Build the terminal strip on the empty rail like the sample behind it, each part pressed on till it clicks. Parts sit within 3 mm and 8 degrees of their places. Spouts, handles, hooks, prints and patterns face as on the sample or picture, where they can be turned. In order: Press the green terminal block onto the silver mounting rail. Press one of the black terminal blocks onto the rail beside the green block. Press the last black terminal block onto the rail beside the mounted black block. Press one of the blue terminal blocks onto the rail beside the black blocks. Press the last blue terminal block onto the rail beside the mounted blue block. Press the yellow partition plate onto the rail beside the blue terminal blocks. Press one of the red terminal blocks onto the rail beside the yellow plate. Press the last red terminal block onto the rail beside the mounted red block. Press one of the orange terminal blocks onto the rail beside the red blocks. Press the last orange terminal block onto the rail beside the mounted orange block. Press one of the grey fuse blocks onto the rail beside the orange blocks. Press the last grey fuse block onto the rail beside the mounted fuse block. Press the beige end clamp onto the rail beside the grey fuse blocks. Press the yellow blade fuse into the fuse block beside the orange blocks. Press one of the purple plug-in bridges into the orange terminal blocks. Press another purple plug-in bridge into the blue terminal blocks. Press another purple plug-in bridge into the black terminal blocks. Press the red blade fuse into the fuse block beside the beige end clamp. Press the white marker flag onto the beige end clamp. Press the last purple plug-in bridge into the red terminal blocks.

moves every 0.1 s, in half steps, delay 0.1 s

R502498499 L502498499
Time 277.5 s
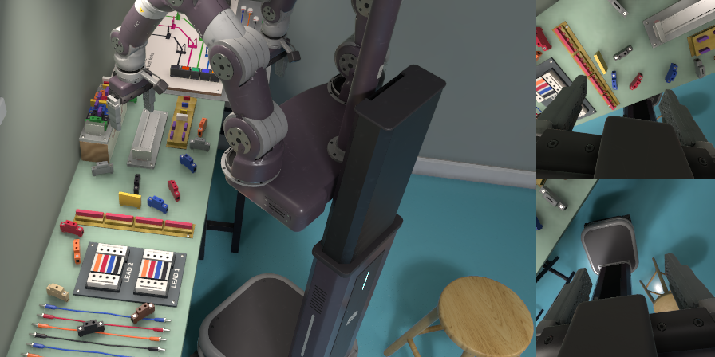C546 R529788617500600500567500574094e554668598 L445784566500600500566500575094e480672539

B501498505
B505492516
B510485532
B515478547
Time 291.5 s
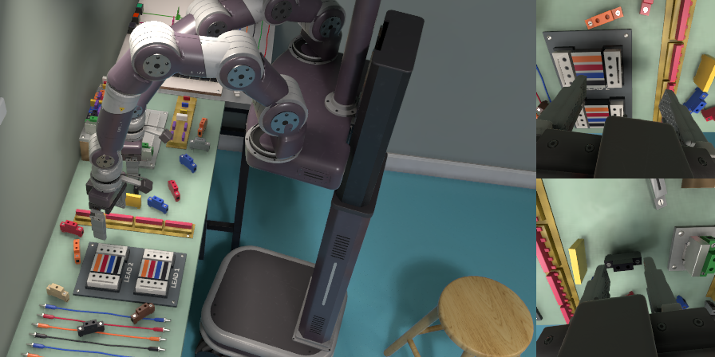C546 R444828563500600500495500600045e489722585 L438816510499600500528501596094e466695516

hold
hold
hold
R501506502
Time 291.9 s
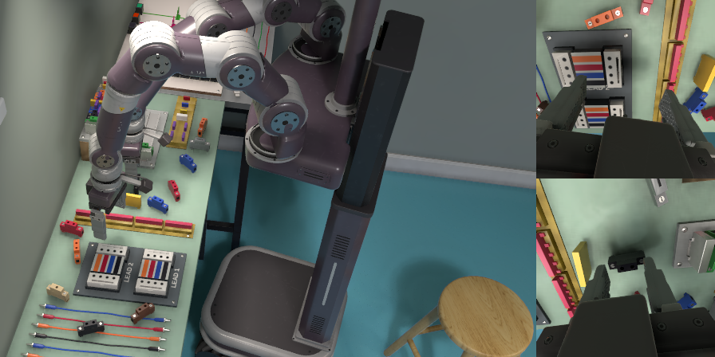C546 R444829563500600500499500600045e489722584 L438816510499600500528501596094e466695516

R501516502
R501522502498498501500
R501524502
R501522502
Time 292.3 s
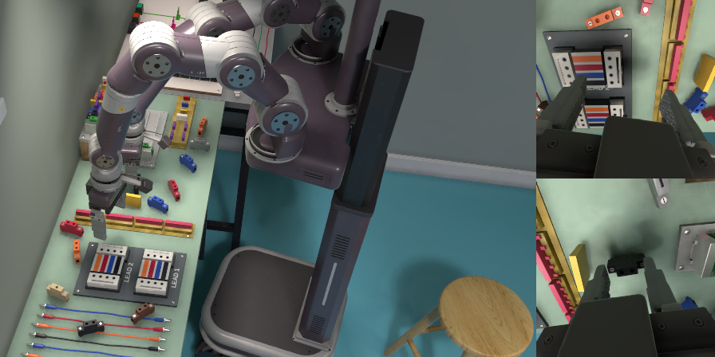C546 R444832563500600500498500600045e489725584 L438816510499600500528501596094e466695516

R503518501
R502510499
R503506501
hold
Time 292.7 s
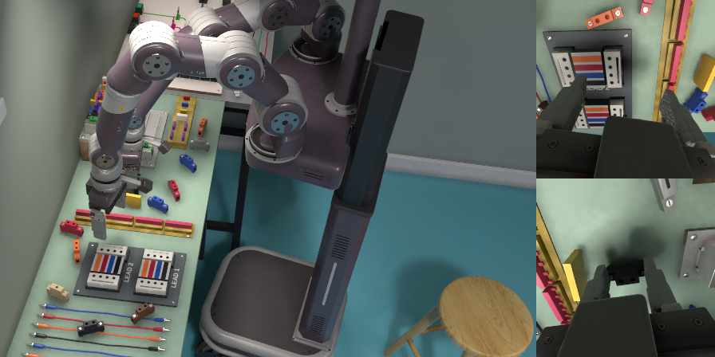C546 R444836563500600500498500600045e489729584 L438816510499600500528501596094e466695516

hold
R503498501500500500460
R503498501500500500460
R503498501500500500471
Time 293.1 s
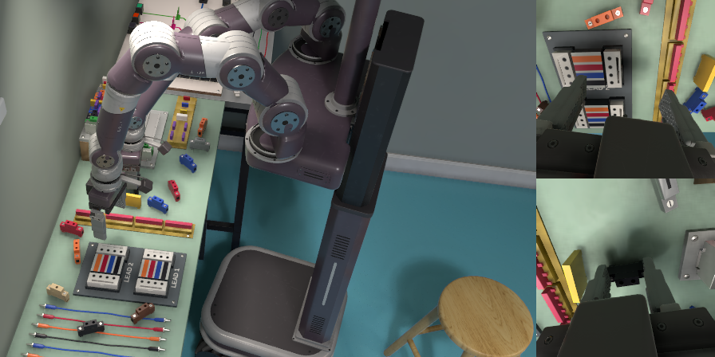C546 R444836563500600500498500600029e488729584 L438816510499600500528501596094e466695516

hold
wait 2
R501486502 L503500483500508500460
R501474502500502500500 L501504462500520500460
R503460501500510500500 L498508434500534500460
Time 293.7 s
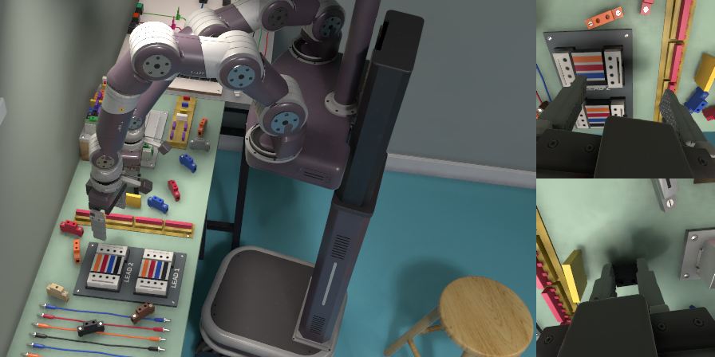C546 R444836563500600500498500600029e489728584 L438817509499600500530501595088e466695515

R504450503500522500500 L497512410499544498489
R504446509500538500500 L495514393500552500500
R505448515500550500500 L495516384498556501500
R506452526502556499500 L495518382498558501500
